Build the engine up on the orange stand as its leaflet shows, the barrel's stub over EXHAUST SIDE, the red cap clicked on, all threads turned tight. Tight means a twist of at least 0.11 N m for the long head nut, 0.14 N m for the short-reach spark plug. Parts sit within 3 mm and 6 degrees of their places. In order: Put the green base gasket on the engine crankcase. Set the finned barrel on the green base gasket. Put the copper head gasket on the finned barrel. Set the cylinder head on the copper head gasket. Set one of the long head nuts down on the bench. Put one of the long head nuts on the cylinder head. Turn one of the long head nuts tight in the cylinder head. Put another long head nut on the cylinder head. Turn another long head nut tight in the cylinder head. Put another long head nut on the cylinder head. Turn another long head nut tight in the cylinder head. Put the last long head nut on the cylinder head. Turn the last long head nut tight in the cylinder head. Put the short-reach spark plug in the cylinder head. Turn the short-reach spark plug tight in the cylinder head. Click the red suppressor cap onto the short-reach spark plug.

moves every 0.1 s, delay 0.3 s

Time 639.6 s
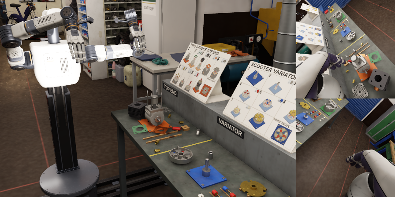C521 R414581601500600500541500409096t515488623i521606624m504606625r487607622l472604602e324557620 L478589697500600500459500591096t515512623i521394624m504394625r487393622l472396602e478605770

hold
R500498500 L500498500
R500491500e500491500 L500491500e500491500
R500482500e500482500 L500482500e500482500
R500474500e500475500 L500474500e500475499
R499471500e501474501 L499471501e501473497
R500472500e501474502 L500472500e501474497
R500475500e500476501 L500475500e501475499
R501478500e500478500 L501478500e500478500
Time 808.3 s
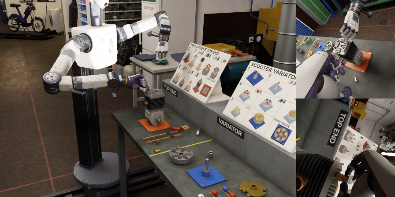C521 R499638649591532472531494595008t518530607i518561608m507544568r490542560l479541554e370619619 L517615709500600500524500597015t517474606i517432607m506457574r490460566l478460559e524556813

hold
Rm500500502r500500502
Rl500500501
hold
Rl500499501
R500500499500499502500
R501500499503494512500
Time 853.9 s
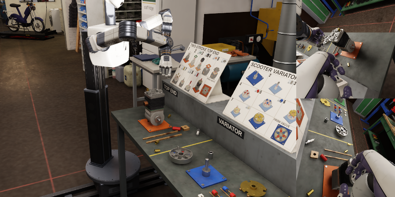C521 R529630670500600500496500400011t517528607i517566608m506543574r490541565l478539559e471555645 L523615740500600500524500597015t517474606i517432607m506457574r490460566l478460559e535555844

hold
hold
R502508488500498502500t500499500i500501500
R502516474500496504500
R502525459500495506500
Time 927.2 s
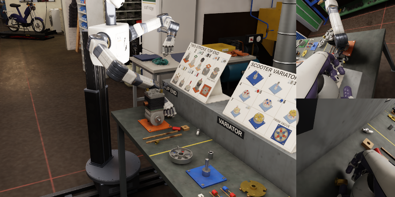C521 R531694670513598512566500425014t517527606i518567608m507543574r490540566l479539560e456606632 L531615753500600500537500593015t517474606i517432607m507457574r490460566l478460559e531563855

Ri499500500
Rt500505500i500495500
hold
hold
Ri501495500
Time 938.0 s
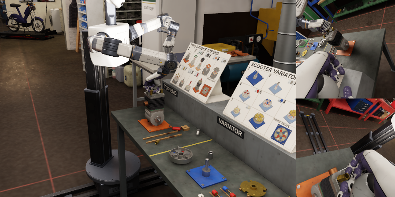C521 R503642638500600502409499542005t518532606i518562608m506543574r490540566l478539559e450573626 L531615753500600500537500593015t517474606i517432607m507457574r490460566l478460559e531564855

Rt500503500
Rt500503500
Rt500503500
R500500499500508500500t500499499i500498499e500497500
R500500499500530500500t500502498i501495498m500500498r500500498l501500499
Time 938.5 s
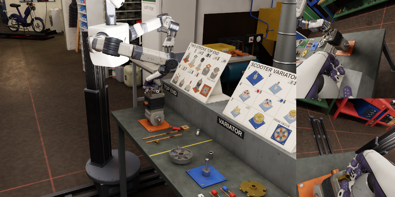C521 R503642638500600500408500538003t518535606i518562608m506543574r490540566l478539559e452572627 L531615753500600500537500593015t517474606i517432607m507457574r490460566l478460559e531564855

R500501499500552500500t501505496i502492496m501500497r500500497l501500497
R501501498500565500500t501507496i502491496e463505486
R501500498500567500500t501507496m500500497r500500497
R500499498500567500500t501507497m500500497r500500497l500500498e446501486
R500499499500567499500m500500497l501501498
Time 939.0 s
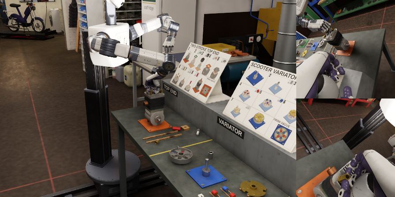C521 R503642638500600500434500575001t517536605i519560607m506543572r490540564l479539557e448573625 L531615753500600500537500593015t517474606i517432607m507457574r490460566l478460559e531564855

R499500499500568499500m500500497r500500497l501501498e436499492
R499500500500566499500m500500497r500500497l500501498
R499499500501559499500
R500499501500552499500t502508496m500500497r499501498l500500498
R500500501500547499500e466498503
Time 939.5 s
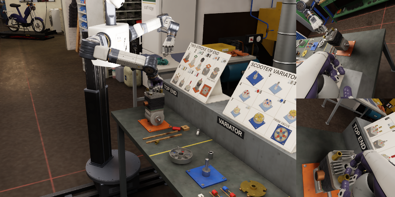C521 R503642636499600499538501592001t517536605i519560607m506544568r491540560l479540554e423574619 L531615753500600500537500593015t517474606i517432607m507457574r490460566l478460559e531564855

R500500502499543499500m500501498r499501499l500501498
R500500503500540499500e482501503
R500500503500539500500m500501498r500501499e485510501
R501500503500539500500e492514500
R501500503499540500500
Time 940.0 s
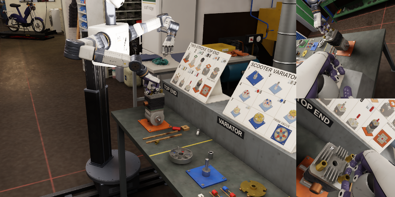C521 R503642636499600500594501535001t517535606i519559607m506544564r490541557l478541552e403574620 L531615753500600500537500593015t517474606i517432607m507457574r490460566l478460559e531563855

R501499503499541500500i500494497r500501499
R502499503499544500500
R502499503499548500500
R502499503499553500500
R503499503499559500500
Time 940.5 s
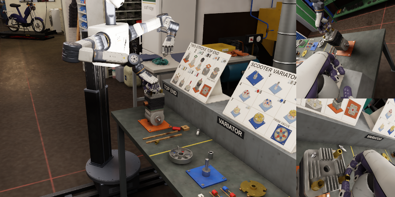C521 R502642636499600501595501469002t516535606i518559607m506545562r490542556l478542551e400577620 L530615753500600500537500593015t517474606i517432607m507457574r490460566l478460559e531564855

R503500503499564501500e570491502
R504499503499566501500
R504499502499567501500t504509496r500501500e569494512
R505500502499567501500e562494515
R505499502499562502500e553485517
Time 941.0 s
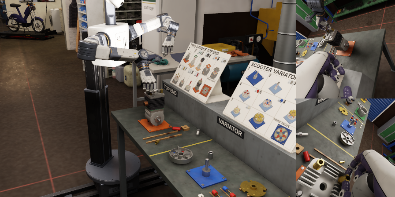C521 R501642637501600501530501404002t516535606i518559607m506545562r490542556l478542551e420575619 L530615753500600500537500593015t517474606i517432607m507457574r490460566l478460559e531563855

R505499501499544502500e535487513
R504499500500524501500e518491508
R503499499500512500500e507499503
R503499499500508500500
R503500499500508501500i502491495e505507501
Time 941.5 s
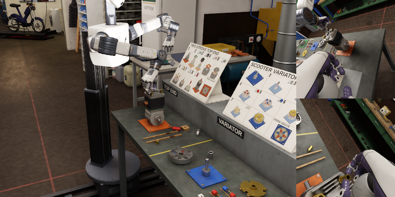C521 R502642638500600500441500419001t517537605i518561608m506545562r490543556l478542551e446571625 L531615753500600500537500593015t517474606i517432607m507457574r490460566l478460559e531563855

R503500499500508501500
R503499499500508500500
R503499499500508500500
R503499499500508500500
R503499499500508500500
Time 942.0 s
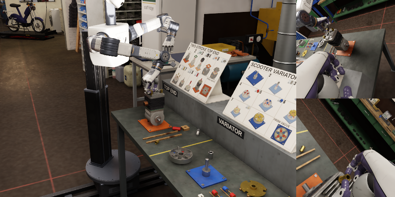C521 R502642638500600500429500429001t518537605i518561608m506545562r490543556l478542551e448572625 L530615753500600500537500593015t517474606i517432607m507457574r490460566l478460559e531564855

R503499499500508500500
R503499499500508500500
R503500499500509500500
R504502503501507500500e509481507
R504502503501507501500e518452518
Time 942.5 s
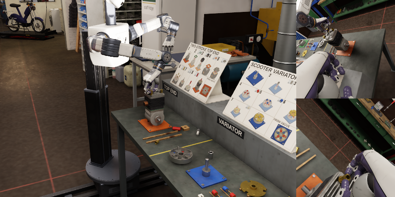C521 R502642638500600500420500440001t518537605i518561608m506545562r490543556l478542551e450573626 L531615753500600500537500593015t517474606i517432607m507457574r490460566l478460559e531564855

R503499499500496500500t501504498i501494498e516438523
R501498497500471499500t499500500i500499500e498460511
R501499497500446499500t499497501i500501500e478490493
R500500497500434500500t499495502i500503500e460513478
R500500497500432500500t500494501i500503499e452524475
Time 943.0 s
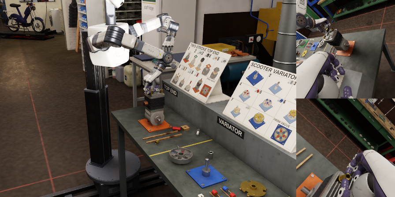C521 R502642638500600500418500443001t519537605i518561608m506545562r490543556l478542551e455560631 L530615753500600500537500593015t517474606i517432607m507457574r490460566l478460559e531563855

R500500498500432500500t500496500e441528475
R500499499499432500500t500496501m500499505r500500503l501498502e433528479
R500499500499431499500t499498500m500499506l501497503
R500499500499434499500t499498500m500499507r500499504l500498505
R500499499499439499500m500500506r500498506
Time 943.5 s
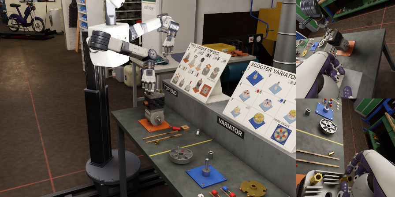C521 R503642637499600501510501400009t518531606i518565608m506545562r490543556l478542551e436563623 L531615753500600500537500593015t517474606i517432607m507457574r490460566l478460559e531564855

R501499499500443499500t500499500m500500505l500500503
R501500499500449499500m500500504r500500502e462509503
R501500499500455499500t500499500i499500500r500500502l501500502
R501499499500460499500
R501500500500462499500l500500502
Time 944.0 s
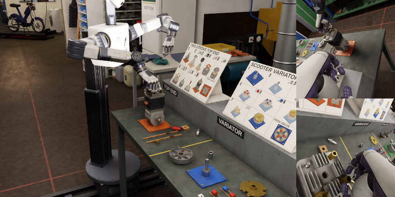C521 R503642637499600500590501456011t517529606i518566607m506543572r490541564l478539557e406573619 L531615753500600500537500593015t517474606i517432607m507457574r490460566l478460559e531564855

R501500499500462499500r500499501e499510499
R501500499500462499500l500500501
R501500499501460500500e512511497
R502499501500456500500e521511496
R502500502500450500500
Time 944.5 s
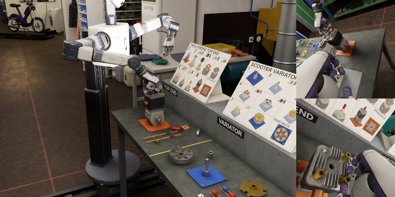C521 R503642637500600499598500521011t517528606i517566608m506543574r490541566l479539559e400576620 L531615753500600500537500593015t517474606i517432607m507457574r490460566l478460559e531563855

R501500502500445500500
R501500501501439500500
R501500501501435500500
R501500502500432500500
R501500502499433500500t500505500i500495500e560499510
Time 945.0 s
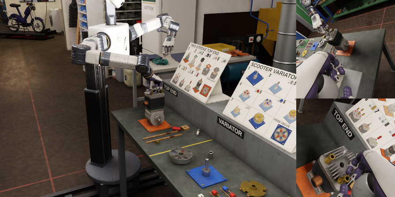C521 R503642637500600499553500585011t517528606i517566608m506543574r490540566l479539559e411580619 L531615753500600500537500593015t517474606i517432607m507457574r490460566l478460559e531564855

R500500502499432501500
R499500500499433501500
R499500500498432501500i500495500e541495514
R499500500498444501500i500495500e528489511
R499499499498467501500t500501500i500500499
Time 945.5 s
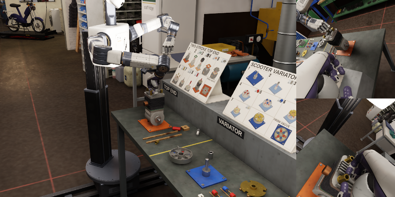C521 R504642638501600501448500585005t517532606i518562608m506543574r490540566l479539559e438581621 L531615753500600500537500593015t517474606i517432607m507457574r490460566l478460559e531564855

R499500498499488501500t500503500i500500499
Rt500503500
Rt500503500
R501500498t500499499i500498499
R501500499499500500500t501502498i501495498m500500499r500500499l500500499
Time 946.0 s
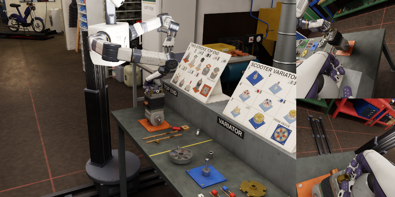C521 R503642638500600501408500538003t517535606i518562608m506543574r490540566l479539559e450579625 L531615753500600500537500593015t517474606i517432607m507457574r490460566l478460559e531563855

R500500499499511500500t502505496i502491496m500500497r500500497l501500497
R501500499499535500500t501507496i502490495
R501500498500556500500m500500497r500500497e473505489
R501500498500566500500t500507497m500500497r500500497l501500497
R501500498500568499500m500500497e452501486 Le500499499
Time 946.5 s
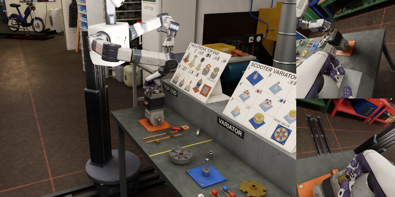C521 R503642638500600500411500546001t518536605i518560608m507543572r490540564l479539557e450579625 L531615753500600500537500593015t517474606i517432607m507457574r490460566l478460559e531563855

R500500498500568499500t501507497m500500497r500500497
R500499499500568499500m500500497r500500497l500501498
R500499499501568500500e437498494 Le500500500
R500499500501566499500m500500497r499501498
R499499500501560499500l500501499
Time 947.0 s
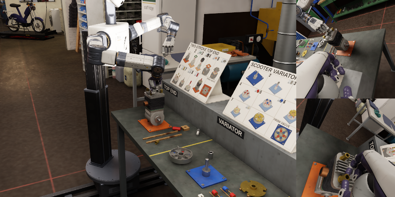C521 R504642637500600499498501600001t518536605i518560607m507544567r491540560l480539554e432581620 L531615753500600500537500593015t517474606i517432607m507457574r490460566l478460559e531563855

R500499501500555499500
R500499502500549499500t501508496i501492496m500501498r500501498l500501499
R500499502500545499500
R500500502500542499500
R501500503500541500500t501509496m500501500r500502499l500501499e493496503
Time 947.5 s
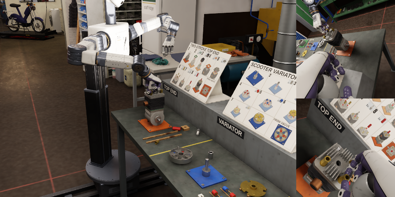C521 R503642636499600499584501555001t518535606i518559607m507544564r490541558l479541552e406580619 L531615753500600500537500593015t517474606i517432607m507457574r490460566l478460559e531563855

R501500503500542500500
R501499503500542500500
R502500503500544499500
R502500503499549500500
R502500503499554500500
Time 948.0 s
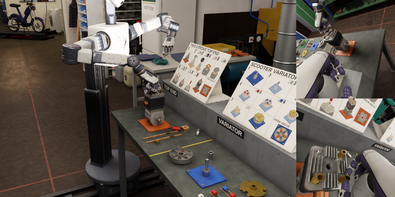C521 R502642636499600500599501487002t516535606i518559607m507545563r490543556l478542551e399580620 L530615753500600500537500593015t517474606i517432607m507457574r490460566l478460559e531563855

R503500503499559500500
R503500503500564500500e566498500
R503500503499567500500
R504500502499568501500t504510495e569500509 Le500499499
R504500503500567501500e564488514
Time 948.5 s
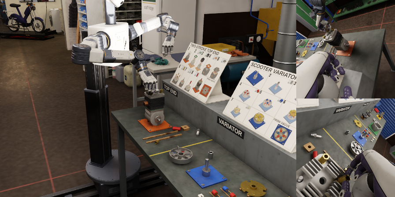C521 R502642636500600501555501416002t516535606i518559608m507545563r490543556l478542550e412580618 L530615753500600500537500593015t517474606i517432607m507457574r490460566l478460559e531563855

R504500502500565501500e556472517
R504499501499549501500e540471515
R504499500499530501500e523482510
R503499500500515501500e512490506
R503499499500511500500t502507496
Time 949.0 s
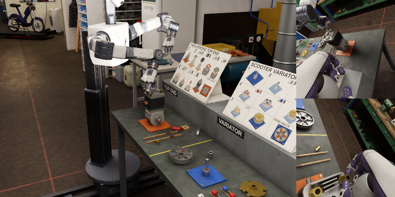C521 R502642638501600501451501413002t517536605i518560608m507545563r490543556l478542550e442575622 L530615753500600500537500593015t517474606i517432607m507457574r490460566l478460559e531562855

R503499499500511500500e507492504
R503499499500511500500
R503499499500511500500e506491504
R503499499500511500500
R503499499500510500500e507490505
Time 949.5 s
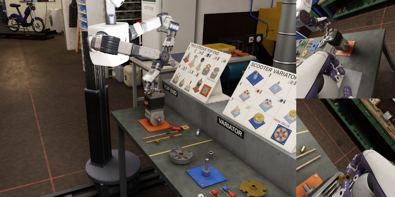C521 R502642638500600500430500429001t517537605i518561608m507545563r490543556l478542550e449570626 L530615753500600500537500593015t517474606i517432607m507457574r490460566l478460559e531562855

R503499499500510500500
R503500501501510500500e509483508
R503501503501510501500e518461520
R502499499500498500500t501504498i501495498e514454521
R502499498500471499500t499500500i500499500e495477505
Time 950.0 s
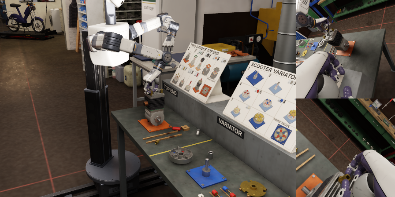C521 R502642638500600500418500442001t517537605i518561608m507545563r490543556l478542550e452566628 L530615753500600500537500593015t517474606i517432607m507457574r490460566l478460559e531562855

R501499497500447499500t499498500i500502500e473504485
R501500497500435500500t499495502i499504500e459518475
R500500497500433500500t500494501i500504499e451524474
R500500499500433500500e441527475
R500500500500432499500t500497501i500501500m500499504r500499504l500498503e430531478
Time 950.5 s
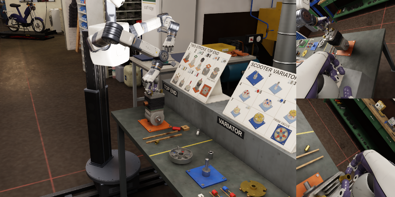C521 R503642638500600500447500415003t517536605i518563609m507545563r490543556l478542550e451556630 L531615754500600500537500593015t517474606i517432607m507457574r490460566l478460559e531562855

R500499500500432499500t500498500m500499505r500498504
R499499499500435499500t500498500m500500506r500497504l501497504
R500499498500439499500m500500506r500499505l501499504
R500500499500443499500m500500505
R501500499500450499500t500499500m500499504r500500504l500500503
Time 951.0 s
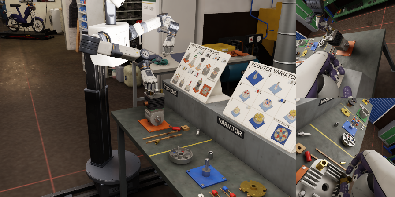C521 R503642637499600501552501415010t517530606i517566608m507544567r490541559l478540553e423568620 L531615753500600500537500593015t517474606i517432607m507457574r490460566l478460559e531563855

R501500500500455499500m500499503
R501500500501459499500r500500502l500500502e487501502
R501500499501461499500
R501499498501462499500l500500502e500506499
R501500499500462499500r500500501
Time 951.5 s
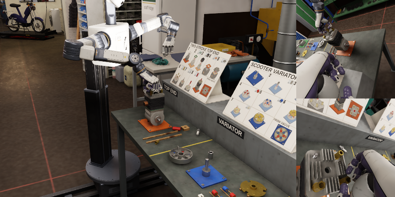C521 R503642637499600499599501484011t517529606i517566608m507543574r490540565l479539558e402575620 L531615753500600500537500593015t517474606i517432607m507457574r490460566l478460559e531563855

R501500500500461499500
R502500501500456499500e520511496
R501500501500452500500e529517496 Le500502500
R501501502501446501500
R501500501500440500500i500500499
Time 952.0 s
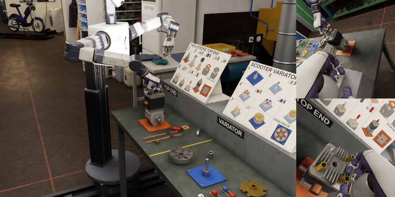C521 R503642636500600499588500547011t517528606i517566608m507543574r490540566l478539560e403576620 L531615753500600500537500593015t517474606i517432607m507457574r490460566l478460559e531562855

R501500501500435500500
R501500502500433500500e562501505
R501500502500432501500t500505500i500495500
R500500501499432501500
R499500501499433501500e549497513
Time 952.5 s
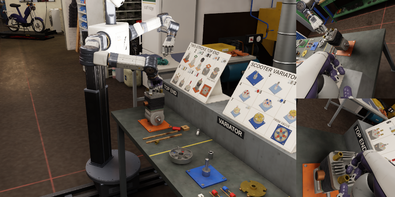C521 R504642637501600500512500599011t517528606i517566607m507543574r490540566l478539560e422582619 L531615753500600500537500593015t517474606i517432607m507457574r490460566l478460559e531562855

R499500501499433501500i500495500
R499499500498444501500i500495500e529487511 Le500500500
R499499499498467501500t500501500i500500499
R500499497t500502500i500501499
Rt500503500
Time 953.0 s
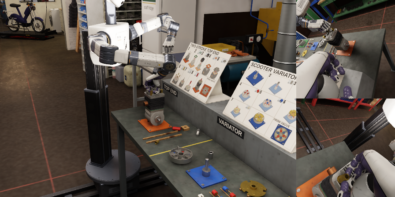C521 R503642638501600502416499555004t517533606i518561608m507543574r490540566l478539560e446582624 L531615753500600500537500593015t517474606i517432607m507457574r490460566l478460559e531562855

Rt500503500
Rt500503500
Rt501500500
R500500500500511500500t501500498i501496498m500500499r500500499l501500499
R500500499500534500500t501504497i501493497m500500497r500500497l501500497
